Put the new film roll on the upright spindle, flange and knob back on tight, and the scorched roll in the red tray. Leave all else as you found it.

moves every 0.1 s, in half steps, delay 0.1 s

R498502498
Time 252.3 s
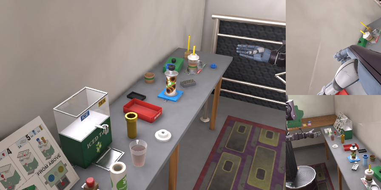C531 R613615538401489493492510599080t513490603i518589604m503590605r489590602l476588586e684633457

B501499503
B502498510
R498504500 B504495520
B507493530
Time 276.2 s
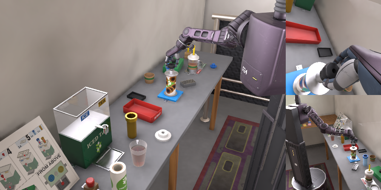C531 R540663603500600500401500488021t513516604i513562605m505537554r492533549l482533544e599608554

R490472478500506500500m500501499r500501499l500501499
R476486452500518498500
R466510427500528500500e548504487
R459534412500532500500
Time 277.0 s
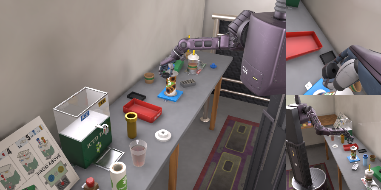C531 R529670581501600501402501518021t513516604i513562605m505538553r492535547l482535543e610611550

R483604465498534502500
R490610478500530500500
R491606485502526500500
R494594489502524500500
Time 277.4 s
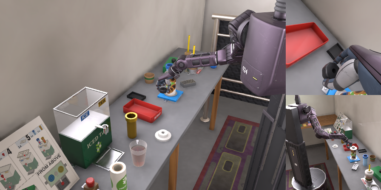C531 R526690575501600500408501539021t513516604i513562605m505538553r492535547l482535543e606624542

R497576493500518500500
R499560494500512500500
R500546498
R500536500
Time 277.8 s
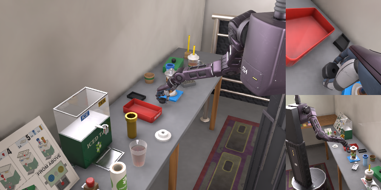C531 R525704574501600500413501549021t513516604i513562605m505538553r492535547l482535543e600633535

R500526500t500508499i501492499r500501500
Rt500502500i500498500r500501500
R500506498t500498500i500501500r500499500
Rt500497500i500504500r500499500
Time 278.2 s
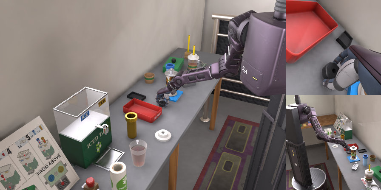C531 R525708574500600500413500549023t512515605i512563606m505538553r492536547l482535543e597634533

Rt500494500i500506500m500500501r500499501l500500501
Rm500499504r500498502l500498502
Rt500497500m500500505r500499505l501497503
Rm500500505l500499503
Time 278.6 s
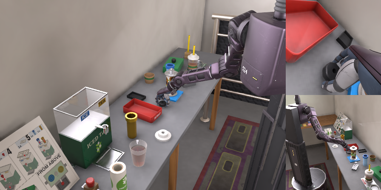C531 R525708574501600500413501549030t512510605i512569606m505537555r492534549l482534544e597634533

Rm500500505r500500503l500500503
Rm500499504r500500502l500500502
Rr500500503l501500503
Rr500500502l501499502
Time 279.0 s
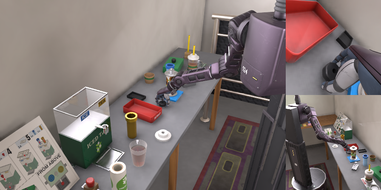C531 R525708574501600500413501549031t512509605i512569606m505537561r492533553l482533548e597634533

Rm500500501l500500502
Rr500500501
R500482500
R500458500t500502500i500498500
R502440500499508506500t500504500i500496500
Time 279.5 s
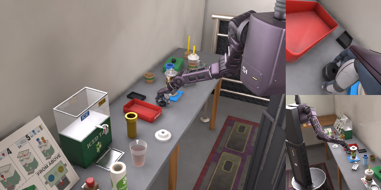C531 R525707574501600500413501549031t512509605i512569606m505536562r492533555l482533550e598634534

R502438502494520513500t500501500i500499500
R505434503492530520500t500501500
R507430505492532522500i500501500
R509422506492534522500
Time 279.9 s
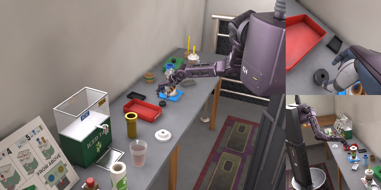C531 R526695574493600497419496558028t512511605i512567606m505536562r492533556l482533550e605634532

R512420508492534522500
R514424508490536524500
R516432507490536524500
R522442506490534522500
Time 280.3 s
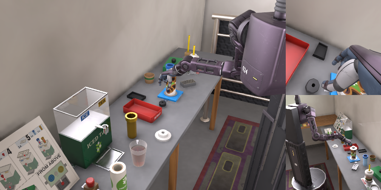C531 R528679576477597495436488576028t512512605i512567606m505536562r492533556l482533550e611636527

R525450505492534522500
R532462506492534522500
R536472505492534522500
R542480506492534522500
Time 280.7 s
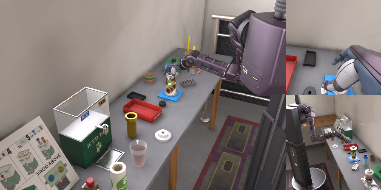C531 R532669577461592497457485589028t512512605i512567606m505536562r492533556l482533550e614640519

R548486507492536522500
R547490513490536524500
R543492522490534524500
R533492534492534522500
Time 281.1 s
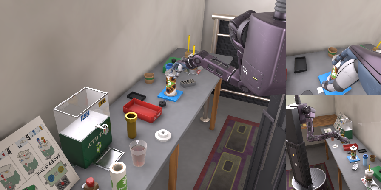C531 R541665580447585502482487597028t512512605i512567606m505536562r492533556l482533550e616643509

R525492544492534522500
R515492554492536522500
R506494564492534522500
R500498561492532520500
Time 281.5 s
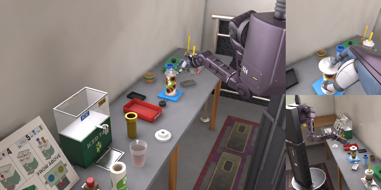C531 R546662588436576511507492599028t512512605i512567606m505536562r492533556l482533550e611646506

R496502552492530520500
R490510534494524513500
R486518523498516509500
R483526516
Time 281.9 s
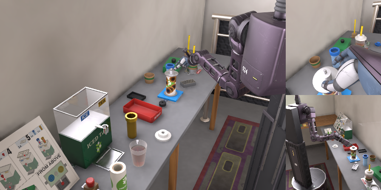C531 R545662599429568520527500596028t512512605i512567606m505536562r492533556l482533550e601647508

R481532510
R481534506
R480534504
R486524501
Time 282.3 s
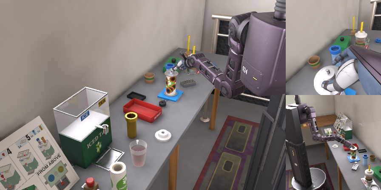C531 R542668602429567522530500596028t512512605i512567606m505536562r492533556l482533550e596648509

hold
R498504498
Rt500502500i500497500
Rt500505500i500495500
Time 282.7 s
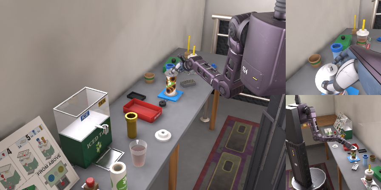C531 R540671602429567522530500596027t512512605i512567606m505536562r492533556l482533550e594648509

Ri500495500
Rt500505500i500494500
Rt500504500i500494500
Rt500504500i500494500
